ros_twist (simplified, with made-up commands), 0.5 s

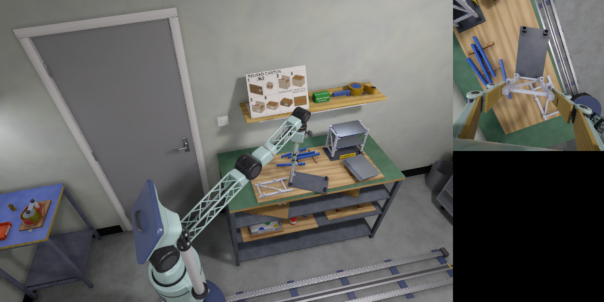R -1052 18 269, 1 -2 -100, 88 47 0, 124. Base. Camera 198 819 1678, -46 -57 -68, -73 68 -8

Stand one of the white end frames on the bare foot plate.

twist: {linear: {x: 0.000, y: -0.001, z: -0.018}, angular: {x: 0.00, y: 0.00, z: 0.00}}
gripper: {position: 0.114}
cmd_vel: {linear: {x: 0.000, y: 0.000}, angular: {z: 0.000}}
